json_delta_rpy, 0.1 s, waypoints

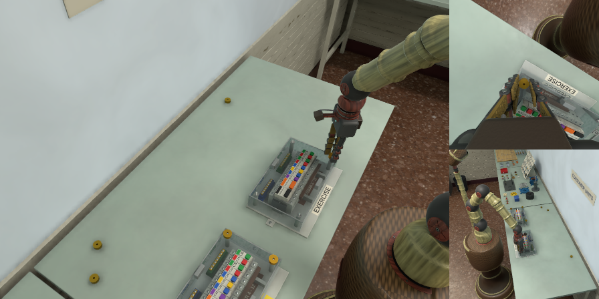R 306 -292 85, 0 0 -100, -34 94 -1, 23. Base. Camera 371 571 975, 23 -63 -74, -94 -34 0

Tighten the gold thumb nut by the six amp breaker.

{"arm": {"position": {"x": 0.2, "y": -0.4, "z": 0.5}, "rotation": {"roll": 0.0, "pitch": -0.4, "yaw": -28.0}, "grip": 0.25}, "base": {"forward": 0.0, "left": -0.1, "turn_left": 0.0}}
